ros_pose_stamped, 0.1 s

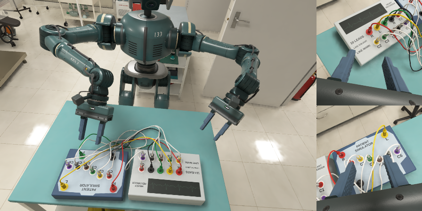R 647 -143 189, 64 -13 -76, -21 -98 -1, 51. L 595 275 205, 45 -47 -76, -72 -69 0, 50. Base. Camera 981 55 708, -71 4 -71, -3 100 9
right_pose: {position: {x: 0.6470, y: -0.1430, z: 0.1889}, orientation: {x: 0.932, y: -0.101, z: 0.345, w: 0.034}}
right_gripper: {position: 0.0505}
left_pose: {position: {x: 0.5946, y: 0.2752, z: 0.2052}, orientation: {x: 0.864, y: -0.368, z: 0.316, w: 0.135}}
left_gripper: {position: 0.0496}
base: {forward: 0.0000, left: 0.0000, turn_left: 0.000}

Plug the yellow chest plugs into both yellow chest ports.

finished: true
